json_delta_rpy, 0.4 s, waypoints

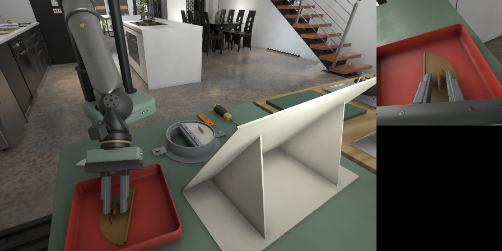R 679 -271 24, 56 -42 -71, -61 -80 0, 24. Base. Camera 981 -338 388, -63 57 -52, 68 74 -1

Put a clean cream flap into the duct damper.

{"arm": {"position": {"x": -1.2, "y": 0.8, "z": 16.1}, "rotation": {"roll": 0.0, "pitch": 0.0, "yaw": -0.2}}}
